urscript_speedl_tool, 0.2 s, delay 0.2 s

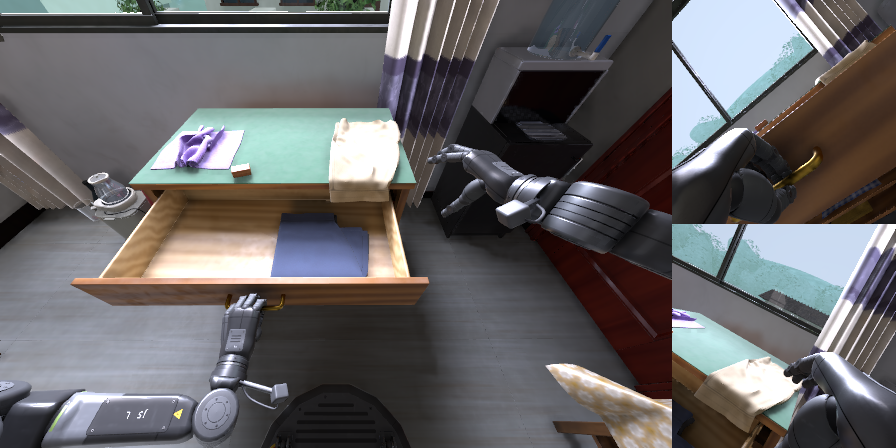R 218 304 364, -35 80 48, -16 -56 81, 96, tips 15 -10 124, 21 104 125, 4 104 126, -13 105 121, -28 103 103. L -190 574 207, -1 73 68, 0 68 -73, 1, tips 16 -41 123, 20 -57 125, 5 -58 124, -13 -59 122, -28 -56 109. Base. Head 0 39. Camera 632, 0 76 65, 100 0 0

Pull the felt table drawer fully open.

speedl(in_tool([0.000, 0.000, 0.000, 0.00, 0.00, 0.00]), a=5) # right
rq_move(0) # right
set_thumb([0.000, 0.000, 0.000]) # right
set_index([0.000, 0.000, 0.000]) # right
set_middle([0.000, 0.000, 0.000]) # right
set_ring([0.000, 0.000, 0.000]) # right
set_little([0.000, 0.000, 0.000]) # right
speedl(in_tool([0.000, 0.019, -0.017, 0.00, 0.00, 0.00]), a=5) # left
rq_move(255) # left
set_thumb([0.000, 0.000, 0.000]) # left
set_index([0.000, 0.000, 0.000]) # left
set_middle([0.000, 0.000, 0.000]) # left
set_ring([0.000, 0.000, 0.000]) # left
set_little([0.000, 0.000, 0.000]) # left
set_base([0.000, 0.000, 0.00])
set_head([0.00, 0.00])
